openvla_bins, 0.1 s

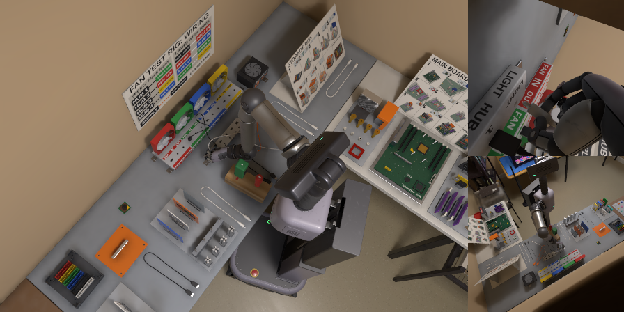R -111 -23 1713, -59 -39 71, -76 58 -31, 1, tips 14 29 90, 16 47 92, 5 38 52, -8 37 47. Base. Camera 2443, 5 -36 -93

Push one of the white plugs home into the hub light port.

128 127 130 131 128 128 2 128 128 128 128 128 128 128 128 128 128 128 128 128 128 128
